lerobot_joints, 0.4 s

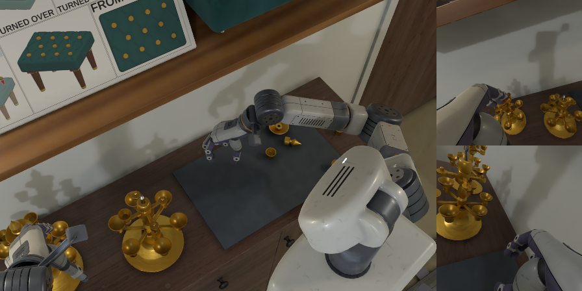R joints 47 49 -47 116 67 -69 21, 504 -133 196, -12 16 -98, 81 59 0, 45, tips 15 17 125, 23 77 126, 7 77 126, -10 40 66, -21 39 59. L joints 85 84 -34 113 105 -96 41, 400 361 521, 0 -34 -94, -100 0 0, 96, tips 15 12 123, 21 -106 124, 4 -106 125, -13 -107 122, -28 -104 102. Torso joints 748. Base. Camera -28 391 1351, 41 -39 -83, -68 -73 1
{"right_j1.pos": 46.5, "right_j2.pos": 48.8, "right_j3.pos": -47.2, "right_j4.pos": 115.5, "right_j5.pos": 66.5, "right_j6.pos": -68.8, "right_j7.pos": 20.7, "right_grip.pos": 47, "right_thumb_x.pos": 15.3, "right_thumb_y.pos": 16.9, "right_thumb_z.pos": 124.8, "right_index_x.pos": 23.4, "right_index_y.pos": 76.8, "right_index_z.pos": 125.7, "right_middle_x.pos": 6.7, "right_middle_y.pos": 77.4, "right_middle_z.pos": 125.5, "right_ring_x.pos": -10.0, "right_ring_y.pos": 40.2, "right_ring_z.pos": 65.8, "right_little_x.pos": -21.0, "right_little_y.pos": 38.7, "right_little_z.pos": 59.4, "left_j1.pos": 85.0, "left_j2.pos": 84.2, "left_j3.pos": -33.7, "left_j4.pos": 112.5, "left_j5.pos": 105.3, "left_j6.pos": -95.7, "left_j7.pos": 41.4, "left_grip.pos": 100, "left_thumb_x.pos": 15.1, "left_thumb_y.pos": 12.0, "left_thumb_z.pos": 123.1, "left_index_x.pos": 21.1, "left_index_y.pos": -105.7, "left_index_z.pos": 124.2, "left_middle_x.pos": 4.0, "left_middle_y.pos": -106.2, "left_middle_z.pos": 125.3, "left_ring_x.pos": -12.5, "left_ring_y.pos": -106.9, "left_ring_z.pos": 121.5, "left_little_x.pos": -28.1, "left_little_y.pos": -104.4, "left_little_z.pos": 102.2, "t1.pos": 748.4, "forward.pos": 0.0, "left.pos": 0.0, "turn_left.pos": 0.0}

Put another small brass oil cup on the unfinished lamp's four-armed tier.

{"right_j1.pos": 37.6, "right_j2.pos": 61.4, "right_j3.pos": -44.5, "right_j4.pos": 110.2, "right_j5.pos": 79.1, "right_j6.pos": -57.7, "right_j7.pos": 2.1, "right_grip.pos": 47, "right_thumb_x.pos": 15.3, "right_thumb_y.pos": 16.6, "right_thumb_z.pos": 124.8, "right_index_x.pos": 23.3, "right_index_y.pos": 76.7, "right_index_z.pos": 125.8, "right_middle_x.pos": 6.7, "right_middle_y.pos": 76.8, "right_middle_z.pos": 125.6, "right_ring_x.pos": -10.1, "right_ring_y.pos": 40.2, "right_ring_z.pos": 66.0, "right_little_x.pos": -20.7, "right_little_y.pos": 38.7, "right_little_z.pos": 59.4, "left_j1.pos": 84.9, "left_j2.pos": 84.2, "left_j3.pos": -33.7, "left_j4.pos": 112.6, "left_j5.pos": 105.2, "left_j6.pos": -95.7, "left_j7.pos": 41.4, "left_grip.pos": 100, "left_thumb_x.pos": 15.1, "left_thumb_y.pos": 12.0, "left_thumb_z.pos": 123.1, "left_index_x.pos": 21.1, "left_index_y.pos": -105.7, "left_index_z.pos": 124.2, "left_middle_x.pos": 4.0, "left_middle_y.pos": -106.2, "left_middle_z.pos": 125.3, "left_ring_x.pos": -12.5, "left_ring_y.pos": -106.9, "left_ring_z.pos": 121.5, "left_little_x.pos": -28.1, "left_little_y.pos": -104.4, "left_little_z.pos": 102.2, "t1.pos": 748.7, "forward.pos": 0.0, "left.pos": 0.1, "turn_left.pos": 0.0}
